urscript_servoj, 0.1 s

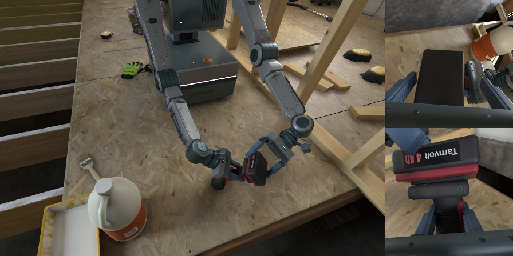R joints 41 -3 38 63 -56 -80, 799 -48 99, 45 77 -45, 84 -53 -7, 40. L joints 60 -6 17 57 -68 -41, 818 -4 172, 19 -82 -54, -52 -55 65, 110. Torso joints 80. Camera 1085 -377 773, -63 25 -73, 33 94 3
servoj([0.7181, -0.0460, 0.6685, 1.0937, -0.9834, -1.4041]) # right
rq_move(163) # right
servoj([1.0403, -0.0970, 0.3023, 0.9919, -1.1783, -0.7157]) # left
rq_move(0) # left
set_torso([0.080])

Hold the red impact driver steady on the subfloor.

servoj([0.7187, -0.0427, 0.6834, 1.0803, -0.9859, -1.3797]) # right
rq_move(186) # right
servoj([1.0051, -0.0770, 0.4660, 0.9628, -1.2669, -0.6149]) # left
